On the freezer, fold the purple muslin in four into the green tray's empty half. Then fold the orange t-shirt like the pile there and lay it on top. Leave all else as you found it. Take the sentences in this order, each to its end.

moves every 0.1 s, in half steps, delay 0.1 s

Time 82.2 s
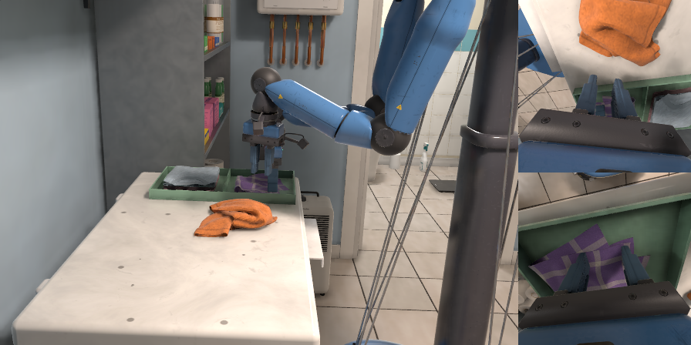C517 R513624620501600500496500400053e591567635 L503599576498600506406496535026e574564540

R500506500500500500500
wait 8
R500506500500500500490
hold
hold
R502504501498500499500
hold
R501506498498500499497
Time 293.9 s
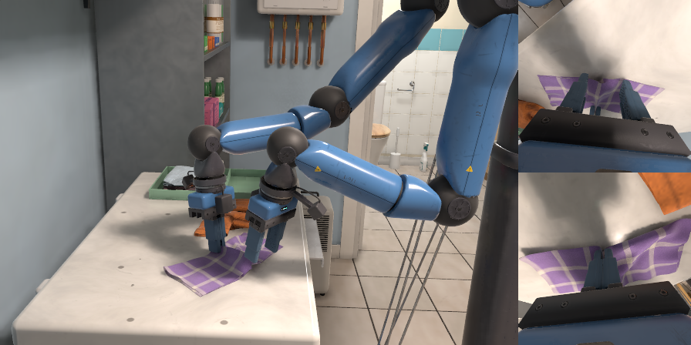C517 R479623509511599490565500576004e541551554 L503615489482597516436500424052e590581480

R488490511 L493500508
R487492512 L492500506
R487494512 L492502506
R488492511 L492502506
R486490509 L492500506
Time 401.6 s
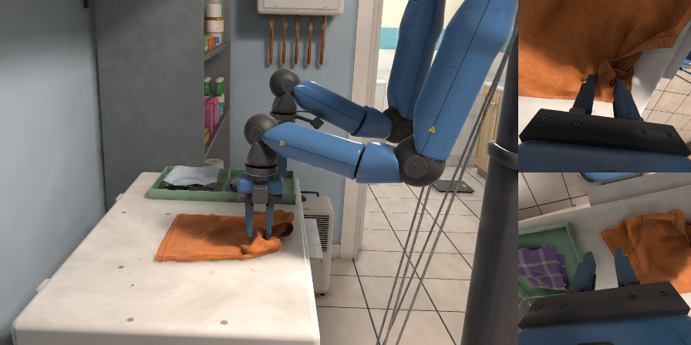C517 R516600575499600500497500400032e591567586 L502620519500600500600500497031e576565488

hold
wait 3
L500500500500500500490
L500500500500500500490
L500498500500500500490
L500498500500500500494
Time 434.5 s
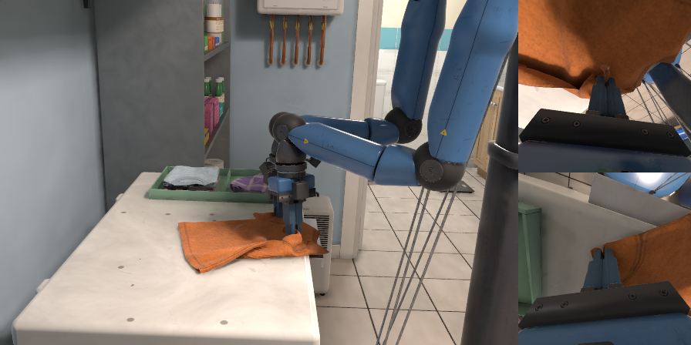C517 R516626569500600500544500410004e595568586 L522620524507599488588499547004e585567487

L499510507
L499506504
hold
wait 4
L502500501
L500500503
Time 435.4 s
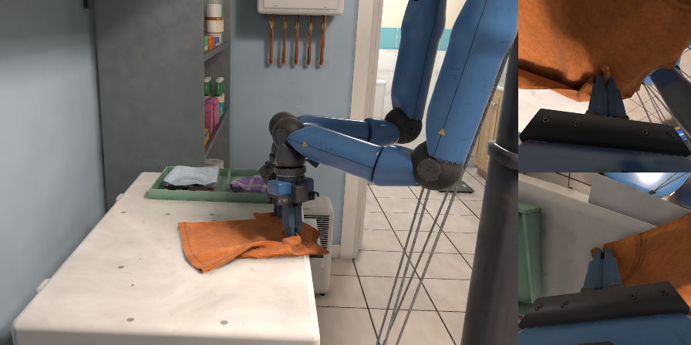C517 R516626569500600500544500410004e595568586 L522622525507599488588499547004e584567488

hold
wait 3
L500500500500500500518
L500502500
hold
L500502500500500500524
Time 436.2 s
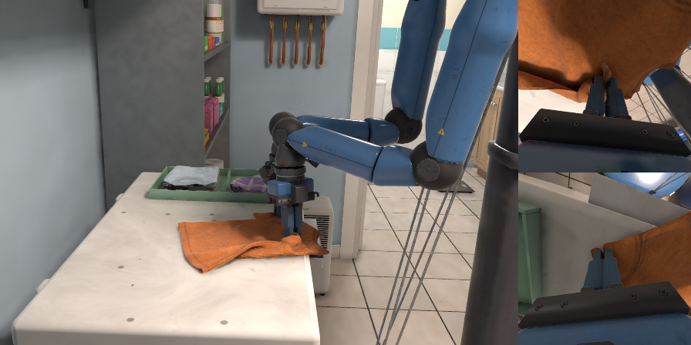C517 R516626569500600500544500410004e595568586 L521622525507599488588500547022e584567488

L501498498
L501494498
L500492500
L499490502500500500504
L499476502
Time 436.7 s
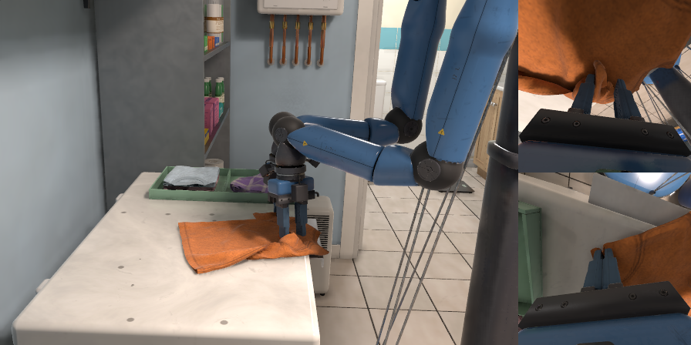C517 R516626569500600500544500410004e595568586 L521620525507599488588500547037e584567488

L497460500
L497454500
L496456499500502500507
L489470498500514503500
L482484500502526504500
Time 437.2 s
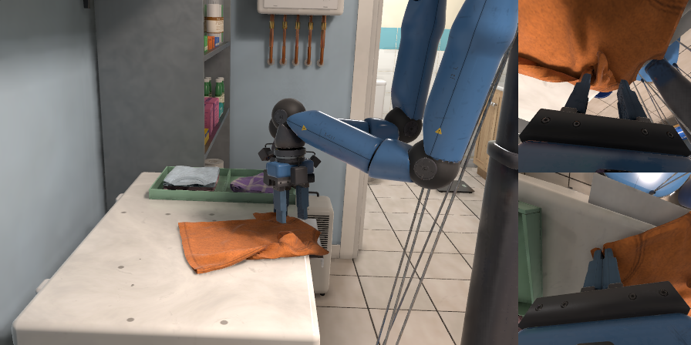C517 R516626569500600500544500410004e595568586 L520610525505599488591500542044e583566489

L476490500502532504500
L476490500502532504500
L476490500503532505500
L476490500503532505500
L479490500503532505500
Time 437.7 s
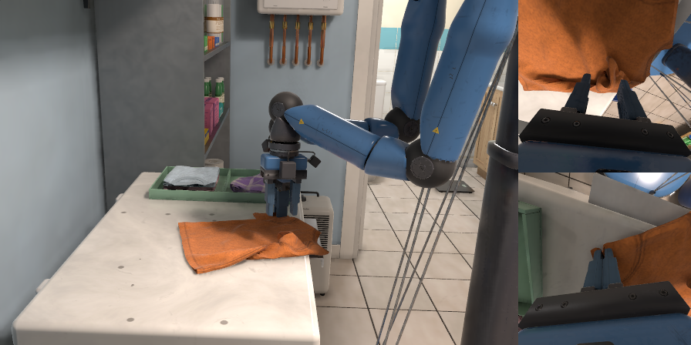C517 R516626569500600500544500410004e595568586 L513607525497600491599504513044e581566489

L479490500503534505500
L479492500503534505500
L477490502503532505500
L477490502503532505500
L477490502502532507500
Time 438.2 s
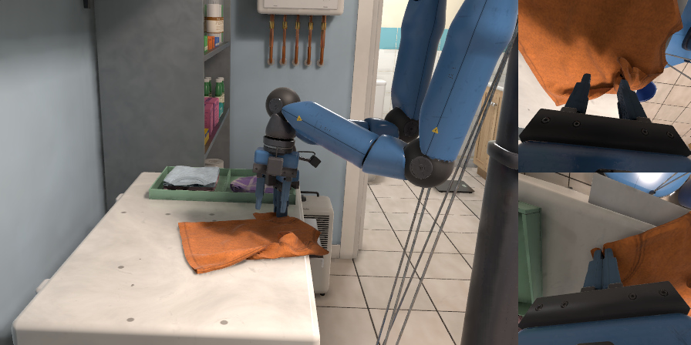C517 R516626569500600500544500410004e595568586 L508605525491599495599508485044e580566489

L477490502503532505500
L477490502503532505500
L476496506500532503500
L474500512497532500500
L473502516497532500500
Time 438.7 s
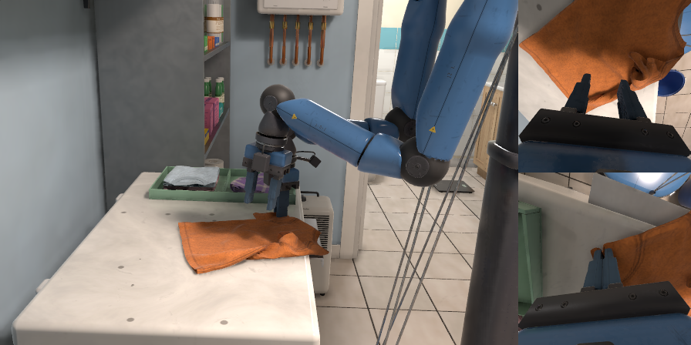C517 R516626569500600500544500410004e595568586 L501603527486599500587512453044e577565490

L473502516497530497500
L474502515497530497500
L474502515496532499500
L474502515496532499500
L474502515497532500500
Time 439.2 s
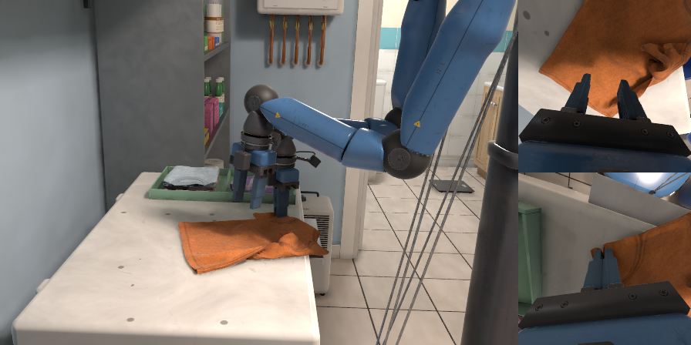C517 R516626569500600500544500410004e595568586 L493604531488599501569509429044e569562494

L474502515497530500500
L474502515497530497500
L474502515497532497500
L474502515496532499500
L474502515497532500500
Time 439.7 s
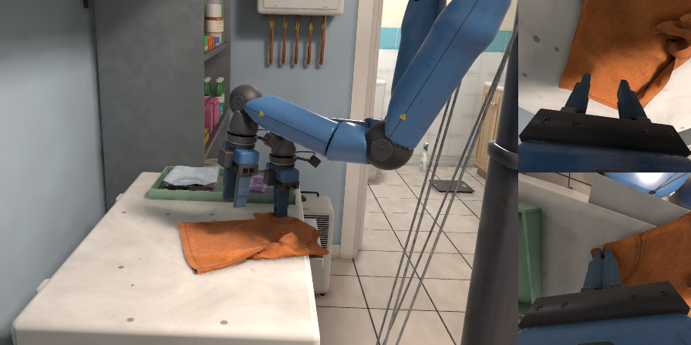C517 R516626569500600500544500410004e595568586 L486605535490599501545505411044e562559498

L474500515497532500500
L474502515496530499500
L474502515496528499500
L485500508498518499500
hold
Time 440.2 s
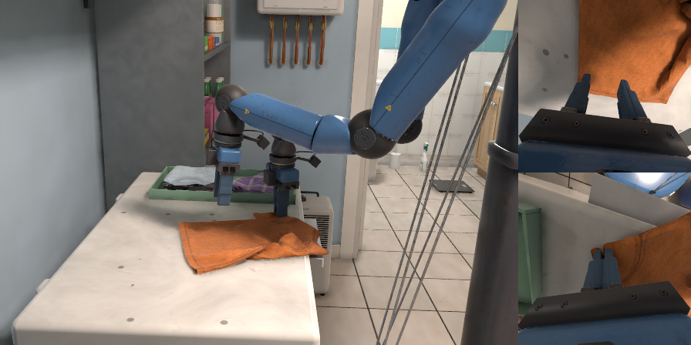C517 R516626569500600500544500410004e595568586 L480606539491600500521502402044e555555501

hold
hold
L500500500
R503500500 B501500500
R507500501 B503500500
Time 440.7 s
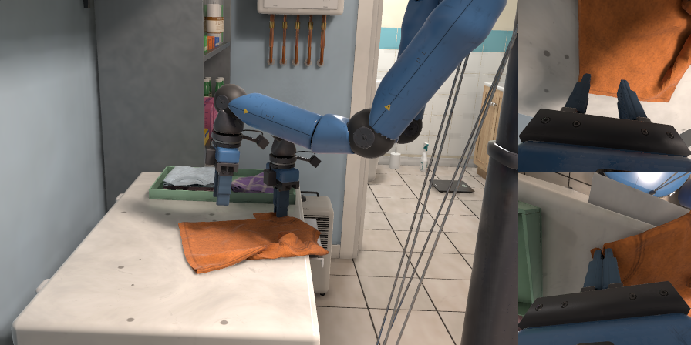C517 R516626569500600500544500410004e595568586 L480605539491600501521503402044e555555501

R510500501 B505500500
R511502499 B507500500
R514502499 B508500500
R517500499 B509500500
R520500499 B509500500
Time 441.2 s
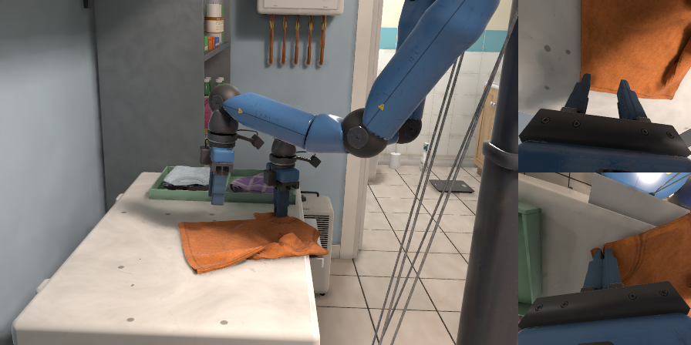C517 R516626569500600500544500410004e594568587 L476605539491600501521503402044e552555501

R520500499 B510499500
R520500499 B509499500
R517500499 B508500500
R514500499 B507500500
R511500499 B506500500
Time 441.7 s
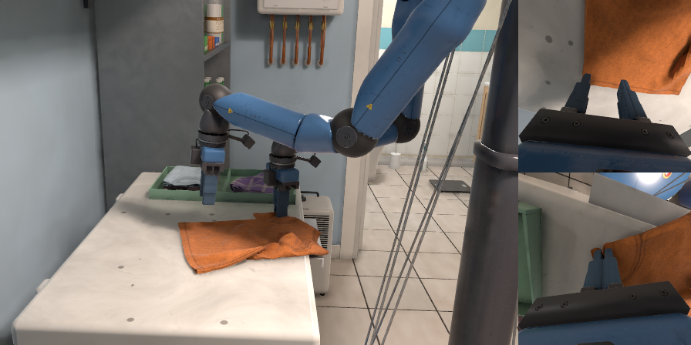C517 R516626569500600500544500410004e594568589 L471606539491600501521502402044e546555502

R508500499 B504500500
hold
hold
hold
hold
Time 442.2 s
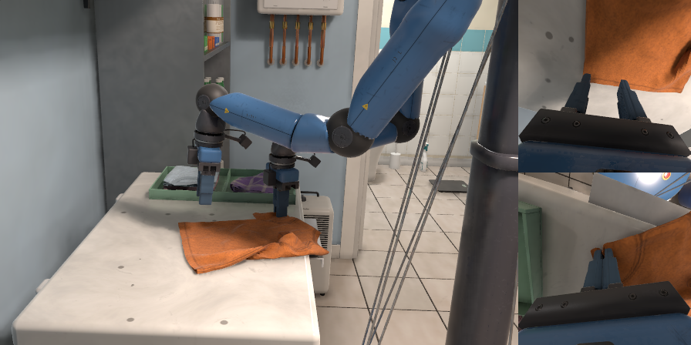C517 R516626569500600500544500410004e594568589 L470605539491600501521503402044e545555502

hold
hold
hold
hold
hold
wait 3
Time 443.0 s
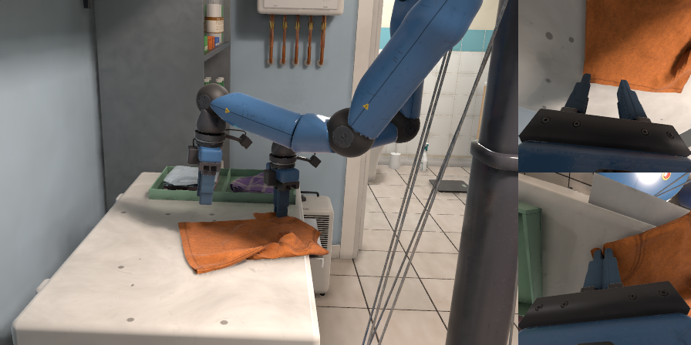C517 R516626569500600500544500410004e594568589 L470605539491600501521503402044e545555502

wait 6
L489514506500500497500
L477528512
L471534515498500496500
L473534516500500494500
L473532516501500496500
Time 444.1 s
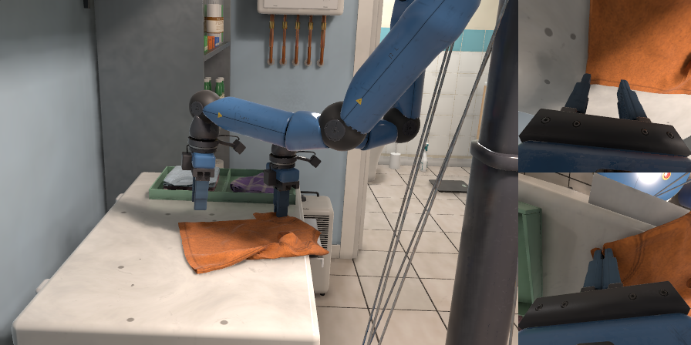C517 R516626569500600500544500410004e594568589 L465612542494600500521501402044e538550505

L475532513500500497500
L484528510500500497500
L490524505500500497500
L493522502500500497500
L496522502
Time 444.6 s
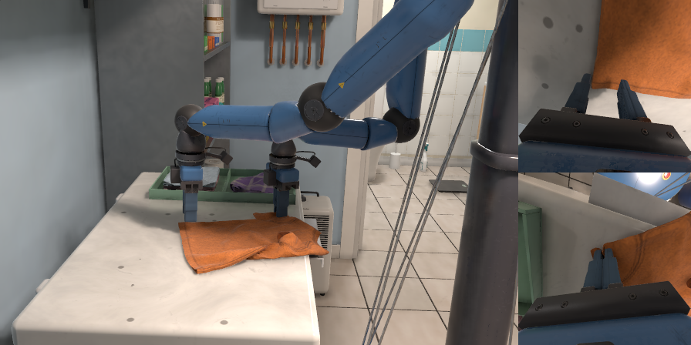C517 R516626569500600500544500410004e594568589 L460619545498600500521500402044e531543509

L495522503501500498500
L495522503500500497500
L499512502
hold
L500500500
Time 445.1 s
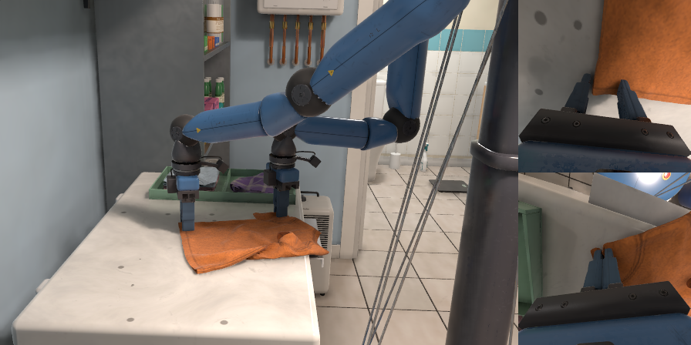C517 R516626569500600500544500410004e594568589 L459625545500600499521499402044e526538511

hold
hold
hold
L500502500
hold
L500502500
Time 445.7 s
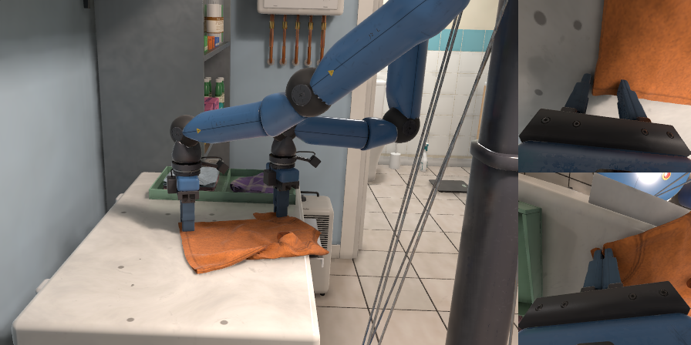C517 R516626569500600500544500410004e594568589 L459625545500600499521499402044e526537511

L500502500
L500502500
hold
L502502501
L502504501
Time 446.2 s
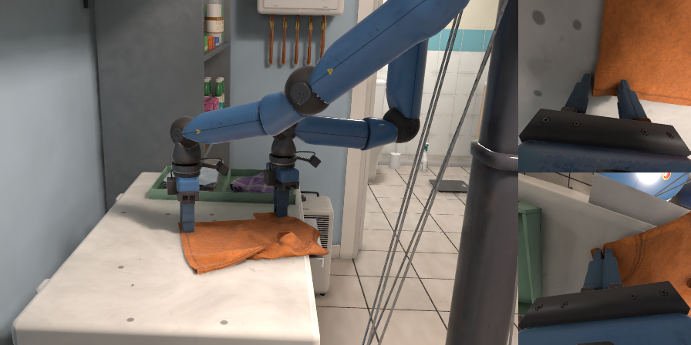C517 R516626569500600500544500410004e594568589 L459626545500600499521500402044e525536512

L500502500
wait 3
L501502498
L501504498
hold
hold
